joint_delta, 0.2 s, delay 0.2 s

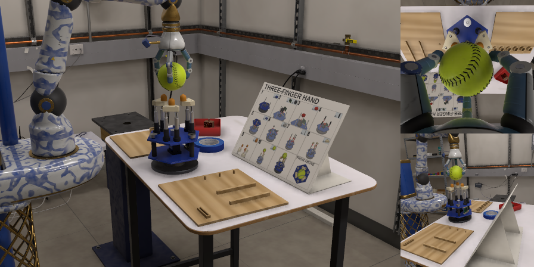R joints 18 8 8 91 -1 81 -69, 460 -79 330, -1 0 -100, 51 86 -1, 91, tips 0 -56 147, 46 26 147, -45 25 147. Torso joints 561. Base. Camera -172 -1566 650, 42 85 -31, 89 -45 -1

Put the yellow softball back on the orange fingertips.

R497506501526499470505485t500511500i482492498m518492498 B500500500
